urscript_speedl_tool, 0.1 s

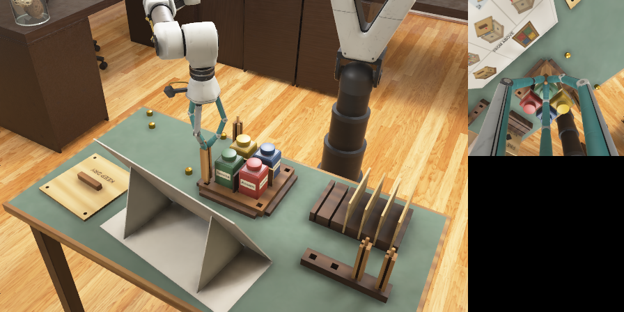R -73 726 959, 0 100 0, 28 0 96, 3, tips 0 -9 199, 7 5 198, -6 4 199. Base. Camera 1691, 0 62 78, 100 0 0

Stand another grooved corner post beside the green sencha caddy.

speedl(in_tool([0.000, 0.001, 0.027, 0.00, 0.00, 0.00]), a=5)
rq_move(255)
set_thumb([0.000, 0.000, 0.000])
set_index([0.000, 0.000, 0.000])
set_middle([0.000, 0.000, 0.000])
set_base([0.000, 0.000, 0.00])
